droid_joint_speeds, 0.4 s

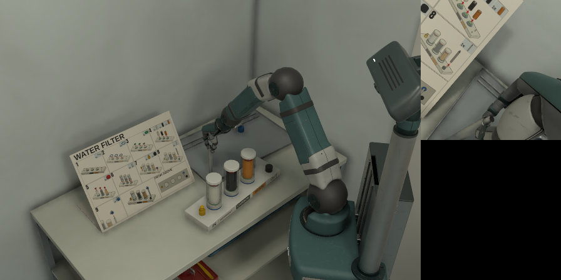R joints 46 32 109 3 0, 472 -402 142, -1 1 -100, 70 -72 -1, 2, tips 16 34 124, 17 58 125, 6 44 67. Torso joints 691. Base. Camera 204 1141 1378, 14 -78 -61, -99 -16 -1

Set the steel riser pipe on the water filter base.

[0.01, -0.10, 0.00, 0.11, -0.01, 1.00, 0.000, 0.000, 0.000, 0.000, 0.000, 0.000, 0.000, 0.000, -0.008, 0.000, 0.000, 0.000, 0.000]
